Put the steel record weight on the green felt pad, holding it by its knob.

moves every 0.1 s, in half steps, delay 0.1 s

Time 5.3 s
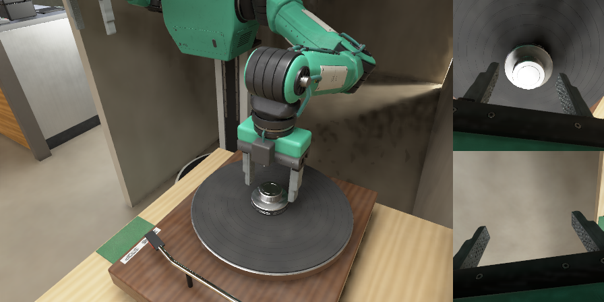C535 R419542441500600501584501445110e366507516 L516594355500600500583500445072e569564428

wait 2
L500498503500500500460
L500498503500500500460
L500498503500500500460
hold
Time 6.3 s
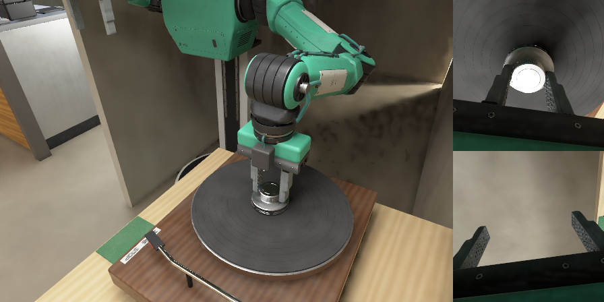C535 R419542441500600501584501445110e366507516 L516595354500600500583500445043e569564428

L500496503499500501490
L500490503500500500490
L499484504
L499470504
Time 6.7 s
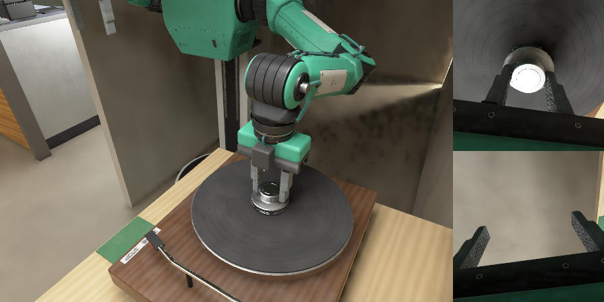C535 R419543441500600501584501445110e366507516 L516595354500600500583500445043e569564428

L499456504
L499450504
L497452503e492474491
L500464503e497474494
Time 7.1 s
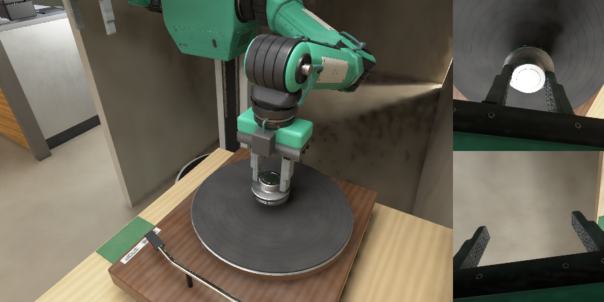C535 R419542441500600501584501445110e366507516 L516587355500600500583500445043e568561427

Le494492497
hold
hold
L470492501
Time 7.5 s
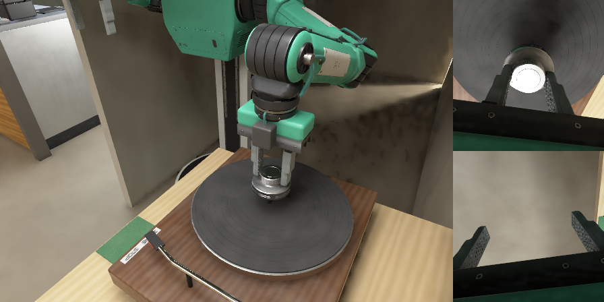C535 R419543441500600501584501445110e366507516 L516586354500600500583500445043e568560426

L442492498
L417492498
L404492497
L395492497
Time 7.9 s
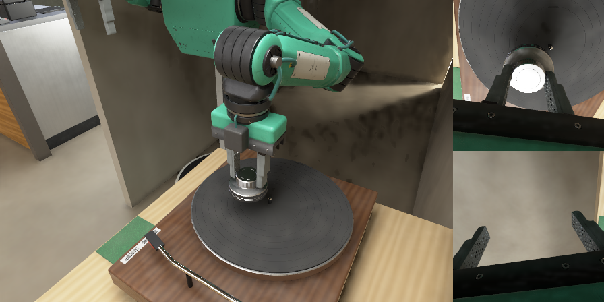C535 R419543441500600501584501445110e366507516 L500585353500600500583500445043e555560422

L394494495
L394494495e404480485
L394492498
L394492498
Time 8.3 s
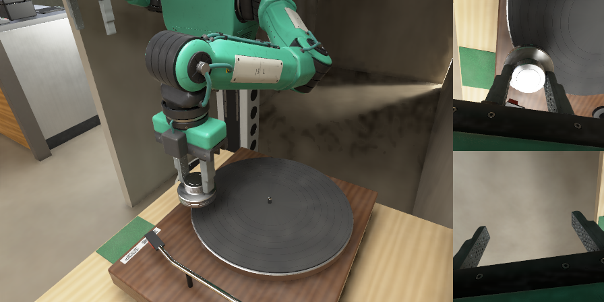C535 R419542441500600501584501445110e366506516 L477586351500600500584500445043e536557419

L394496498
L395504497
L401518497
L421544500
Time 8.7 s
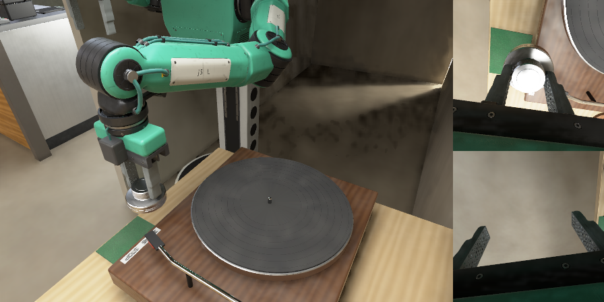C535 R419543441500600501584501445110e366506516 L457587349500600500584500445043e519553420

L445568501
L475582503
L494578506
L503564506
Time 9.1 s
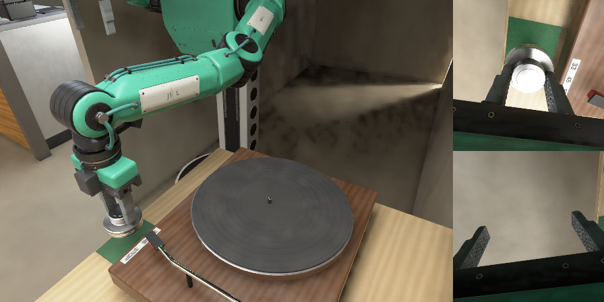C535 R419543441500600501584501445110e367506516 L447603348500600500584500445043e503555423

L503546506
L501528507
L501514507
L503508506
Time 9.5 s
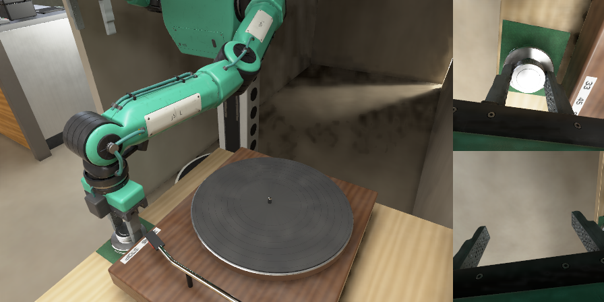C535 R419542441500600501584501445110e367506516 L447614348500600500584500445043e502561424

L503504506
L503504506
hold
hold
L503500506
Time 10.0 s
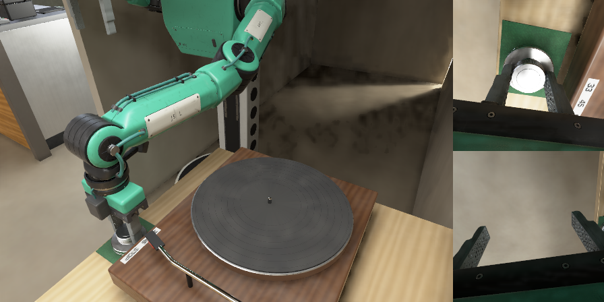C535 R419542442500600501584501445110e367506516 L447614348500600500584500445043e501560425

L503498506500500500512
hold
hold
hold
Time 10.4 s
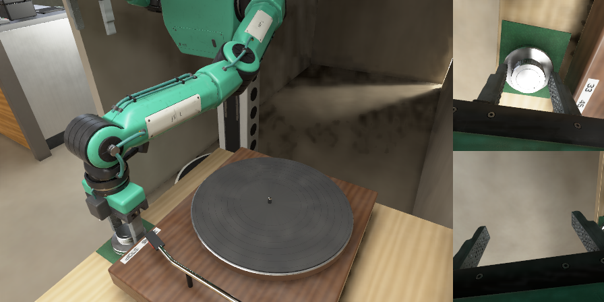C535 R419543441500600501584501445110e367506516 L447614348500600500584500445055e502561425

L501494507
L501480507
L501460504
L501438504
L500422506
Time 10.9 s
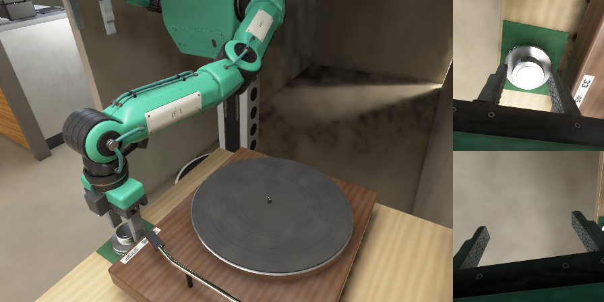C535 R419542441500600501584501445110e367506516 L447610348500600500584500445055e503559424

L500414506
L501414504501500499540
L500428506501500499540
L500446506500500500540e483460500
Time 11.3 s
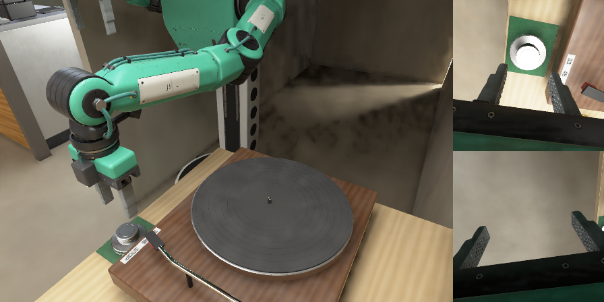C535 R419542441500600501584501445110e367506516 L447593348500600500584500445061e503552423

L500470506500500500527e489472503
hold
hold
hold
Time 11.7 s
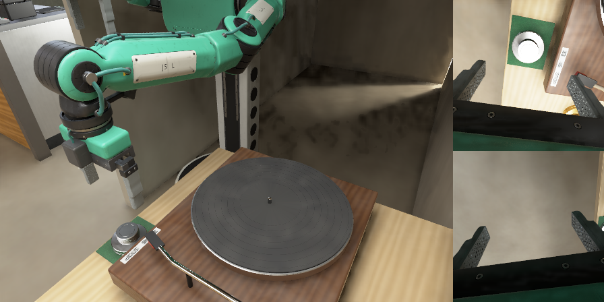C535 R419542441500600501584501445110e367506516 L447587348500600500584500445109e502547423

hold
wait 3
L503496506
hold
hold
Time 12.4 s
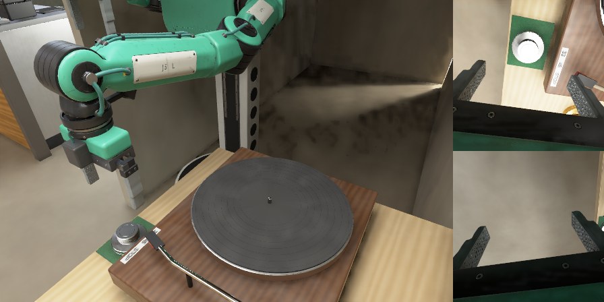C535 R419542441500600501584501445110e366506516 L447586348500600500584500445109e502547422

hold
hold
hold
hold
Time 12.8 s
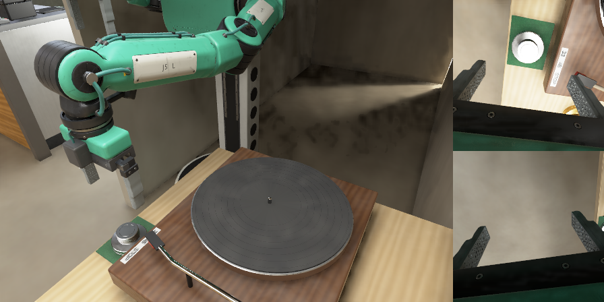C535 R419542441500600501584501445110e366506516 L447586348500600500584500445109e502547422

hold
hold
hold
hold
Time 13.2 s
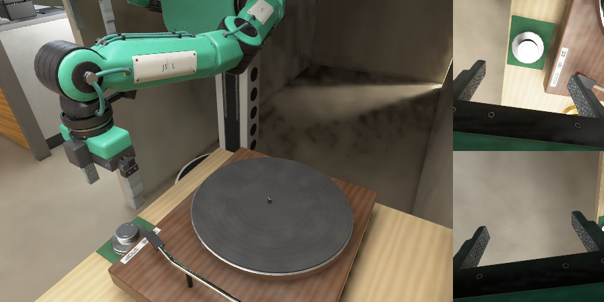C535 R419542441500600501584501445110e366506516 L447586348500600500584500445109e502547422

done
